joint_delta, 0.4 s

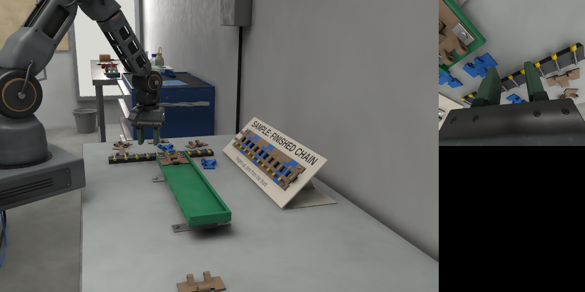R joints 0 30 117 0 33 -38, 460 2 91, -1 0 -100, -63 78 0, 38. Torso joints 584. Base. Camera -300 -1019 459, 70 65 -29, 69 -72 2

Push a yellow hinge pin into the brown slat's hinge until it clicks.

R462568456505474316491
